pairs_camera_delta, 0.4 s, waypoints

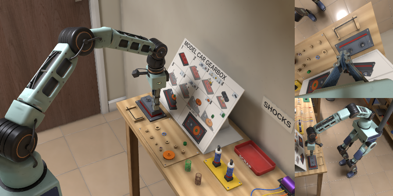R 36 32 1646, 1 78 62, -25 -60 76, 0. Base. Camera 1104, -1 -78 -62

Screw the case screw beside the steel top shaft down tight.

position x=+1 y=+0 z=+0 rotation rx=-0.5 ry=-41.0 rz=-32.2 grip=+1 | base forward=+0 left=+0 turn_left=+0.0
